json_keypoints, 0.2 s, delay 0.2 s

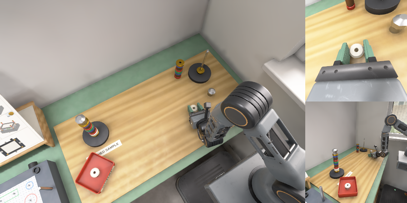R 487 24 837, 89 -23 -39, -25 -97 1, 38. Base. Camera 264 374 1717, 37 -20 -91, -50 -86 -1
{"arm": {"points": [379.8, 51.5, 884.5, 493.7, 51.7, 837.0, 479.3, -4.2, 837.3]}, "base": [0.0, 0.0, 0.000]}

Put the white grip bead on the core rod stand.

{"arm": {"points": [387.8, 49.8, 914.0, 500.2, 41.3, 866.4, 486.7, -4.6, 866.8]}, "base": [0.1, 0.0, 0.000]}
